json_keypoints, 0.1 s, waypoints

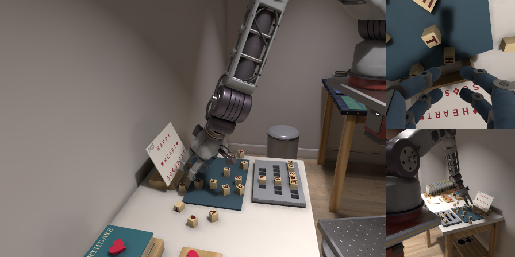R 805 183 68, 38 -32 -87, 65 76 0, 27, tips 19 -21 147, 18 21 147, -18 21 147, -18 -20 147. Base. Camera 800 862 491, 0 -92 -40, -100 3 -6
{"arm": {"points": [758.6, 221.3, 172.1, 789.6, 164.9, 68.2, 819.7, 200.4, 68.3], "thumb": [18.6, -21.1, 146.6], "index": [18.4, 21.4, 146.8], "middle": [-18.4, 20.9, 146.5], "ring": [-18.4, -20.3, 146.6]}, "base": [0.0, 0.0, 0.000]}

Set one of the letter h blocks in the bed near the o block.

{"arm": {"points": [757.5, 221.3, 158.2, 788.2, 164.6, 54.2, 818.7, 200.6, 54.4], "thumb": [18.6, -21.2, 146.5], "index": [18.4, 22.2, 146.7], "middle": [-18.4, 20.8, 147.0], "ring": [-18.4, -20.2, 146.5]}, "base": [-0.1, 0.1, 0.000]}
